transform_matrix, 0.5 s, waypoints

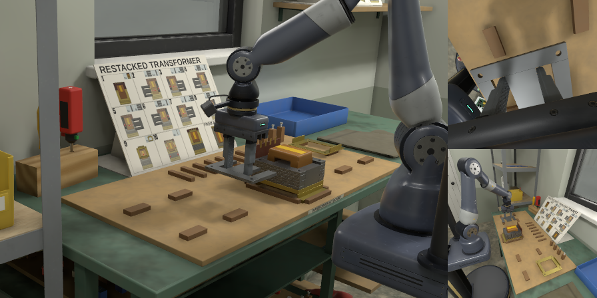R 384 202 981, -1 1 -100, 100 0 -1, 44. Base. Camera -356 1169 1375, 60 -75 -28, -77 -64 6
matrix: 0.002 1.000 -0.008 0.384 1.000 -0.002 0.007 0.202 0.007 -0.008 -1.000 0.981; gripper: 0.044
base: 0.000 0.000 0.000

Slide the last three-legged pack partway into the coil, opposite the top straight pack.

matrix: 0.003 1.000 -0.011 0.366 1.000 -0.003 0.002 0.115 0.002 -0.011 -1.000 0.981; gripper: 0.034
